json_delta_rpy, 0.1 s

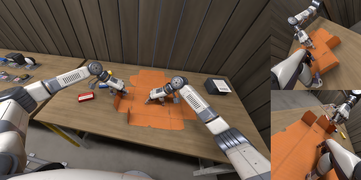R 542 -39 14, 1 1 -100, -4 100 1, 70, tips 15 -12 122, 15 101 125, 6 44 75, -10 40 67, -21 39 60. L 528 186 70, 2 -6 -100, -5 100 -6, 26, tips 16 -19 106, 16 -77 107, 6 -43 74, -10 -40 66, -22 -39 59. Base. Camera 123 14 593, 66 11 -74, 17 -99 0

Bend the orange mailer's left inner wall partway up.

{"right": {"grip": 0.58}, "left": {"position": {"x": 0.8, "y": -11.7, "z": -2.4}}}
